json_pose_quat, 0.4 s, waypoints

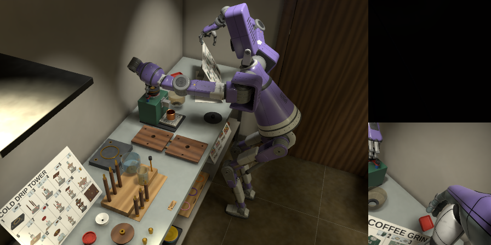R 422 -250 384, 0 0 -100, 99 15 0, 61, tips 15 9 125, 24 84 125, 7 85 126, -10 41 66. L 622 153 229, 0 0 -100, 28 96 0, 78, tips 16 0 124, 24 -93 125, 6 -94 125, -10 -42 56. Base. Camera -195 1593 1313, 30 -71 -64, -92 -39 1
{"right": {"position": [0.422, -0.250, 0.384], "rotation": [0.002, 0.651, 0.759, -0.001], "gripper": 0.061, "thumb": [0.015, 0.009, 0.125], "index": [0.024, 0.084, 0.125], "middle": [0.007, 0.085, 0.126], "ring": [-0.010, 0.041, 0.066]}, "left": {"position": [0.622, 0.153, 0.229], "rotation": [0.001, -0.144, -0.990, 0.001], "gripper": 0.078, "thumb": [0.016, 0.000, 0.124], "index": [0.024, -0.093, 0.125], "middle": [0.006, -0.094, 0.125], "ring": [-0.010, -0.042, 0.056]}, "base": [0.000, 0.000, 0.000]}

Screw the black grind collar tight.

{"right": {"rotation": [0.001, 0.651, 0.759, -0.001], "thumb": [0.015, 0.008, 0.125], "index": [0.024, 0.085, 0.125]}, "left": {"position": [0.623, 0.152, 0.229], "rotation": [0.002, -0.134, -0.991, -0.001], "gripper": 0.083, "thumb": [0.016, 0.002, 0.124], "index": [0.024, -0.097, 0.126], "middle": [0.006, -0.097, 0.125], "ring": [-0.010, -0.042, 0.058]}}
